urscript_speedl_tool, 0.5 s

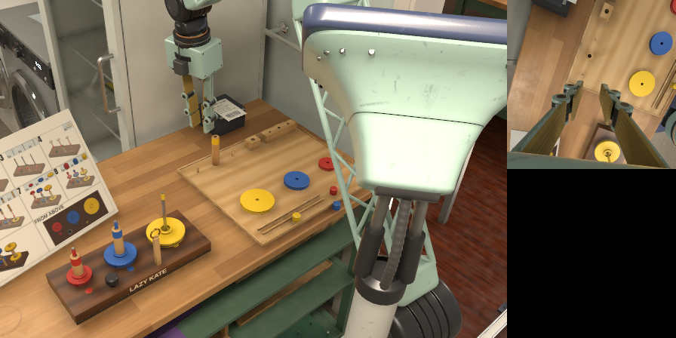R -109 807 1237, 7 100 4, 81 -3 -59, 36. Base. Camera 1012, 2 62 79, 100 -4 0

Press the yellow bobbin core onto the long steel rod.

speedl(in_tool([0.119, -0.019, 0.108, 0.04, -0.14, -0.04]), a=5)
rq_move(203)
set_base([0.000, 0.000, 0.000])
